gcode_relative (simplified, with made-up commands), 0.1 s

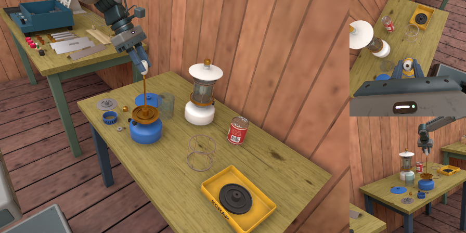R 636 -2 306, 23 -49 -84, -90 -43 1, 27. Base. Camera 257 -586 661, 52 58 -63, 77 -64 5

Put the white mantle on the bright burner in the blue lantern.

G91 G1 X0.5 Y-0.2 Z-2.4 A0.0 B0.0 C0.0 S25.5
